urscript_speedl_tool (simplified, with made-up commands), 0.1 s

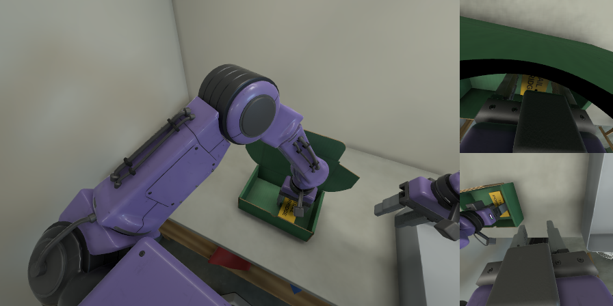R 387 463 206, -23 97 12, 85 26 -46, 42. L 208 633 316, 0 100 0, 88 0 -48, 69. Base. Head 34 49. Camera 663, 0 75 66, 100 0 0

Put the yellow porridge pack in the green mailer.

right: speedl(in_tool([0.000, 0.000, 0.000, 0.00, 0.00, 0.00]), a=5)
right: rq_move(140)
left: speedl(in_tool([-0.001, -0.001, -0.006, 0.00, 0.00, 0.00]), a=5)
left: rq_move(67)
set_base([0.000, 0.000, 0.00])
set_head([0.00, 0.00])
